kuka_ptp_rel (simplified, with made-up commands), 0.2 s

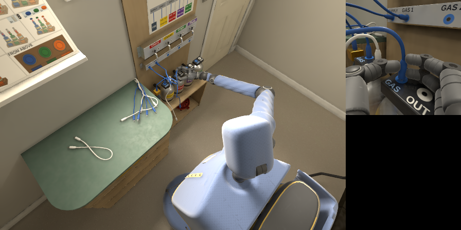R joints 18 66 -40 80 6 39 151, 854 -551 800, 76 65 -2, 65 -76 5, 7, tips 0 -16 158, 15 12 160, -15 14 160. Torso joints 640. Base. Camera 152 232 1950, 32 -36 -88, -69 -72 5

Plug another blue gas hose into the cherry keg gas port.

PTP_REL {A1 0.08, A2 -0.37, A3 -0.11, A4 -0.61, A5 -0.10, A6 0.37, A7 -0.26}
GRIP(0.0)
SET_index({index_x 0.0, index_y -1.2, index_z -0.1})
